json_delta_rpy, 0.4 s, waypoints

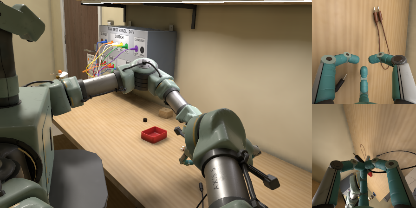R 519 -143 219, 60 54 -59, -79 28 -54, 0, tips 0 -6 131, 9 3 134, -8 4 133. L 579 151 50, 33 50 -80, 44 66 60, 24, tips 0 20 133, 18 -10 132, -17 -10 133. Base. Camera 174 -603 533, 28 91 -31, 96 -28 5

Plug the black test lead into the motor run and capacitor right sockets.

{"right": {"position": {"x": 1.3, "y": 5.2, "z": 0.0}, "rotation": {"roll": -0.2, "pitch": 0.1, "yaw": 0.1}, "thumb": {"thumb_x": 0.0, "thumb_y": 6.0, "thumb_z": -4.3}, "index": {"index_x": -14.3, "index_y": -6.7, "index_z": -11.9}, "middle": {"middle_x": 14.7, "middle_y": -7.1, "middle_z": -12.0}}, "left": {"position": {"x": 0.4, "y": 5.3, "z": -1.4}, "rotation": {"roll": 0.0, "pitch": 0.1, "yaw": 0.0}, "thumb": {"thumb_x": 0.0, "thumb_y": -0.1, "thumb_z": 0.0}, "index": {"index_x": -0.1, "index_y": 0.1, "index_z": 0.1}, "middle": {"middle_x": 0.2, "middle_y": 0.6, "middle_z": 0.0}}, "base": {"forward": -0.1, "left": -1.4, "turn_left": -0.1}}
